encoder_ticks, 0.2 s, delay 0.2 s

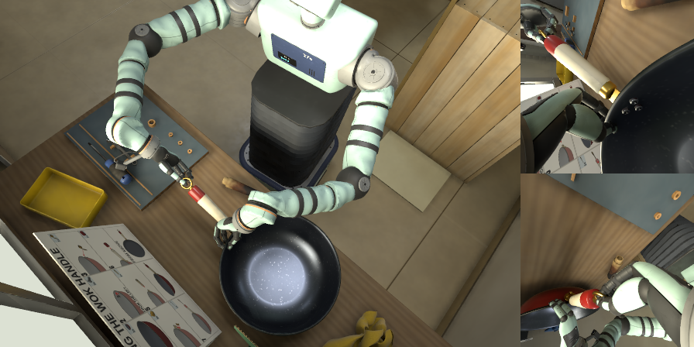R joints 94 51 -73 67 -58 80 -50, 639 -49 146, 28 95 -15, -66 8 -75, 0, tips 13 34 104, 17 42 104, 4 48 105. L joints 76 36 -31 75 86 -91 -32, 702 138 82, 46 28 -84, -11 96 26, 0, tips 12 -34 103, 18 -43 105, 3 -43 103. Torso joints 130. Base. Camera 905 305 1070, -39 -20 -90, -55 83 6
3122,2629,1217,2812,1383,2962,1478,0,13,34,104,17,42,104,4,48,105,2910,2462,1691,2899,3024,1009,1689,0,12,-34,103,18,-43,105,3,-43,103,130,0,0,2048

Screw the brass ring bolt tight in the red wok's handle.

3098,2574,1218,2682,1543,3089,1831,0,14,48,98,17,36,101,4,41,103,2909,2462,1692,2900,3023,1010,1690,0,20,-75,72,15,-17,87,5,-23,87,131,0,0,2048
